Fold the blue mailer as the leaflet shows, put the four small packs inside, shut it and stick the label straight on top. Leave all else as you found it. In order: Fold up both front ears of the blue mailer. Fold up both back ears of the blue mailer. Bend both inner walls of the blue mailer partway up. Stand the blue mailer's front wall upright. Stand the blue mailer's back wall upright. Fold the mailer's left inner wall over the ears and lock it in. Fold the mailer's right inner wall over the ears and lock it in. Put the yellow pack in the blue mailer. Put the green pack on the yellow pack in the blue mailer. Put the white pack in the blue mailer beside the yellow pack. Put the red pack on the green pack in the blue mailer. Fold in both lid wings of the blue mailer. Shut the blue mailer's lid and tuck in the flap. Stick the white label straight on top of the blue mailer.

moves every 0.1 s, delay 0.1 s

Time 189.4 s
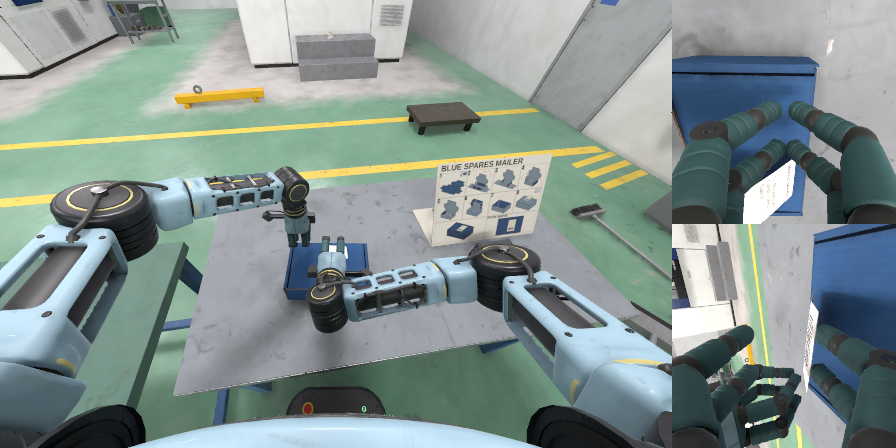C550 R498630334505550586499587450046t519469631i519531631m481530631r481470631e569587292 L473641350500600500502500600003t519510631i519491631m481494632r481509631e420560300 E500550

R501519487 L507501498t500495500
R501520487 L510502499t500497499i500505498m500507497r500493497
R500521488 L517503499t500494497i500511495m500512494r500488494e515501503
R500521489 L524503499t500497498i500507497m500507497r500492497e524502506
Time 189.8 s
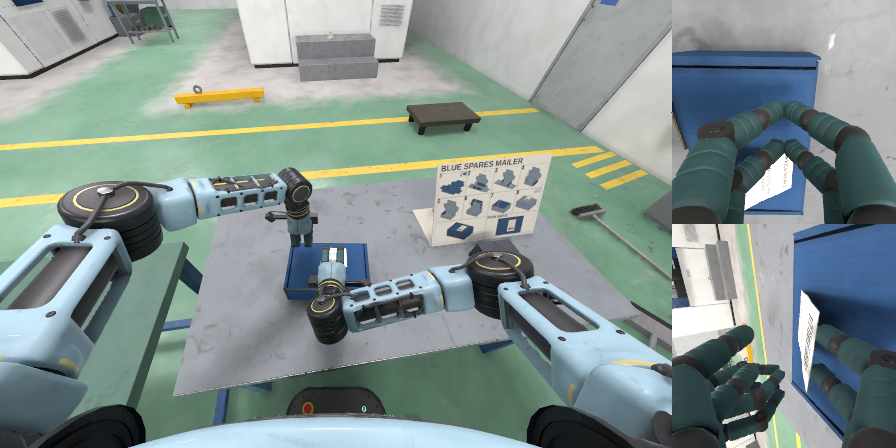C550 R498636330505550587499587450046t519469631i519532631m481530631r481470631e569590290 L475641350500600500502500600000t519507631i519494632m481494632r481507632e422561301 E500550

R500517491 L531503498m500507497
R501511494 L535502498
L536503498i500505498m500506497r500493497
L535504498r500494497
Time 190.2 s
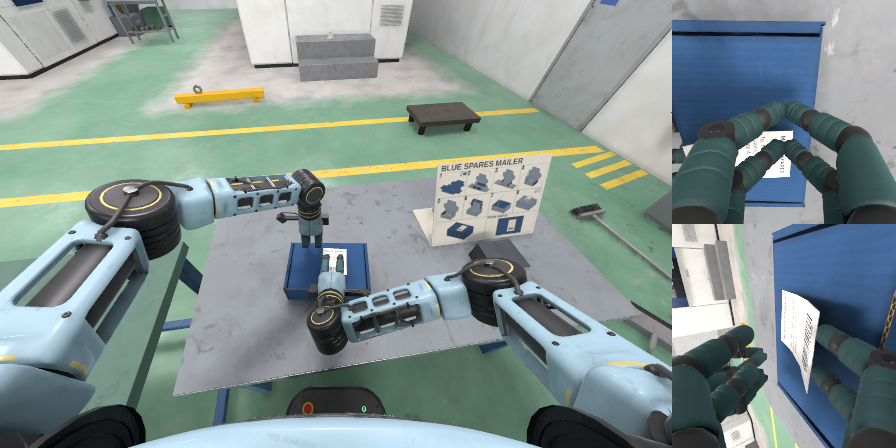C550 R498642328505550587499587450046t519469631i519532631m481530631r481470631e567593288 L483643350500600500502500600000t519507631i519495631m481494632r481506632e429561302 E500550

L533509497
Ri500499500 L531515497t500497499
L524515497m500506497
L515511497
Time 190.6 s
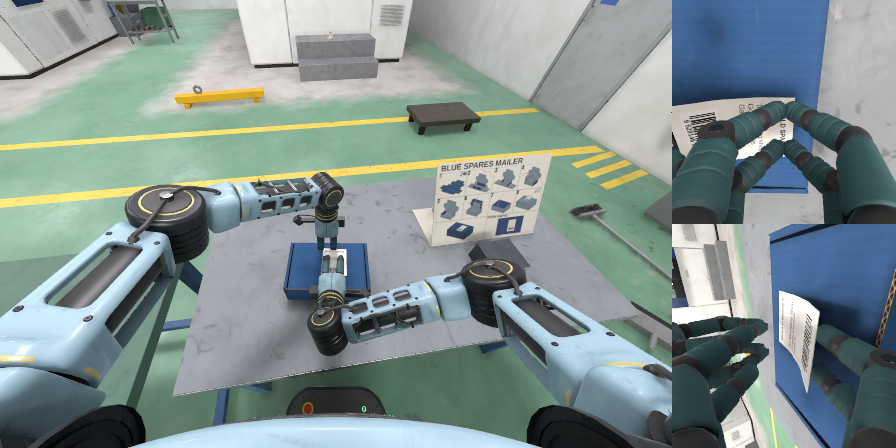C550 R498643328505550587499587450046t519469631i519532631m481530631r481470631e567593288 L494645350500600500502500600000t519507631i519495631m481494632r481506632e439565302 E500550

Lr500495497
Lm500505497
Lt500498499i500504498
hold
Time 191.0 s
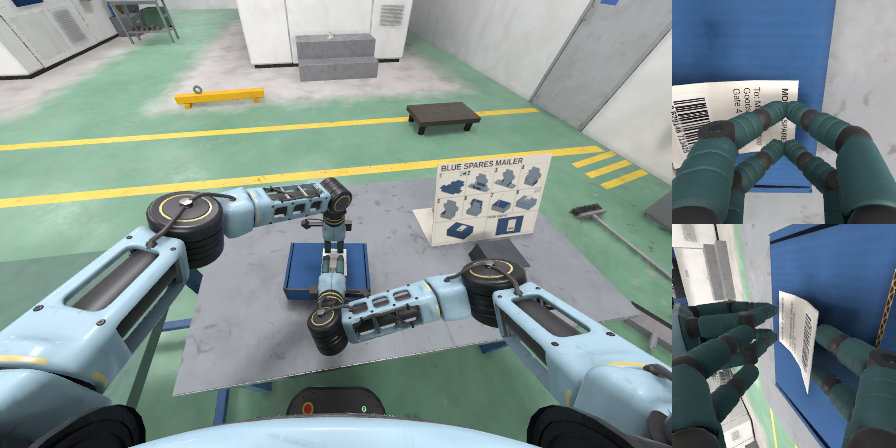C550 R498643328505550587499587450046t519469631i519531631m481530631r481470631e567593288 L498648349500600500502500600000t519507631i519495631m481494631r481506631e443567302 E500550

hold
L500505498
L500511498m500505498
L499514498i500504498r500496498
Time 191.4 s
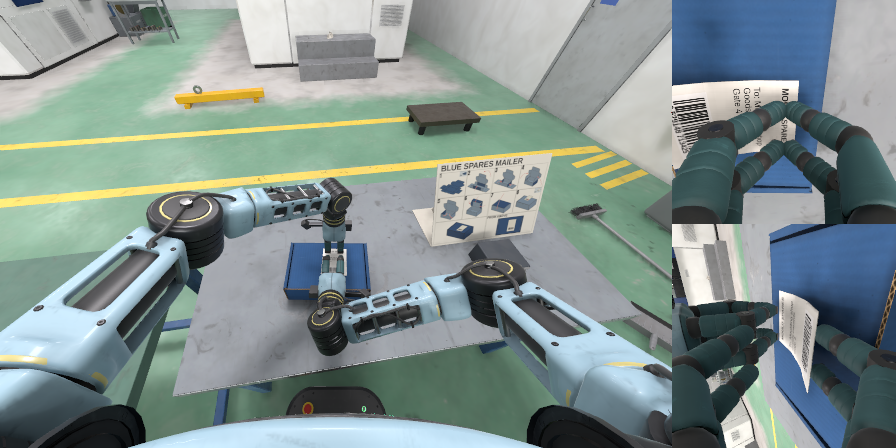C550 R498643328505550587499587450046t519469631i519531631m481530631r481470631e567593288 L498648349500600500502500600000t519508631i519495631m481494631r481506631e443567302 E500550

Ri500500499 L499514498
Lm500504498
L500507498t500493497i500512494m500513494r500488494
Lt500481489i500529480m500529480r500471480
